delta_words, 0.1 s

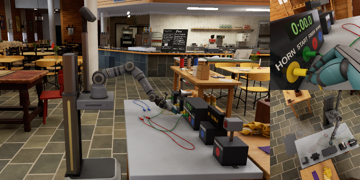R 325 544 1606, 87 50 6, 6 0 -100, 0, tips 12 33 105, 13 49 106, 5 36 62. Base. Camera 588, 0 23 97, 100 -2 0

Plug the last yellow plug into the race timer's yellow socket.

R up 1 open 1t500507499i500498499m500500500 B500500500
